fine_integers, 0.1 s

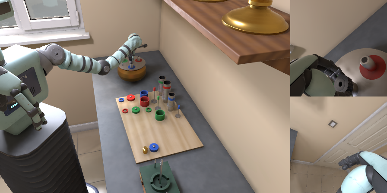R 497 -261 632, 0 0 -100, 100 0 0, 81, tips 13 -10 103, 18 89 104, 3 90 105. L 160 805 150, 0 0 -100, 79 -61 0, 27, tips 13 -20 104, 20 -59 105, 5 -59 105. Base. Camera 841 -446 920, -33 71 -62, 91 42 0
49722,-26074,63177,22210,22189,-15,8060,1261,-1033,10330,1784,8897,10428,339,8962,10529,15962,80452,14964,-28187,-13844,-13,2714,1328,-1963,10420,1990,-5935,10534,505,-5940,10468,0,0,0

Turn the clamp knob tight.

49635,-26093,63209,22214,22194,3,8060,1258,-1031,10331,1784,8896,10429,337,8961,10529,15853,80493,14941,-30533,-7328,25,1200,1328,-3213,10169,1891,-5183,10383,505,-5487,10364,-1,-4,-4
